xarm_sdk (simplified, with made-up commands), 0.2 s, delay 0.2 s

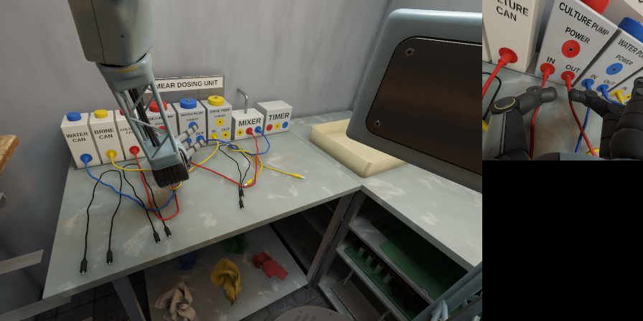R 824 80 865, 85 -39 -34, -26 -89 37, 18, tips 0 -22 158, 30 125 157, 0 20 160, -30 123 159. Camera 119 391 1332, 59 -58 -56, -67 -74 7
arm.set_servo_cartesian([823.6, 79.6, 865.0, 132.8, -60.0, 26.6])
arm.set_gripper_position(101)
arm.move_thumb(0.0, -21.6, 158.1)
arm.move_index(30.3, 124.8, 156.8)
arm.move_middle(0.0, 19.7, 159.6)
arm.move_ring(-30.3, 122.9, 158.6)

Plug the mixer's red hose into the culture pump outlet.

arm.set_servo_cartesian([836.7, 58.5, 866.5, 128.3, -57.7, 29.5])
arm.set_gripper_position(100)
arm.move_thumb(0.0, -22.1, 158.0)
arm.move_index(30.3, 124.9, 156.6)
arm.move_middle(0.0, 20.0, 159.7)
arm.move_ring(-30.3, 125.2, 156.4)
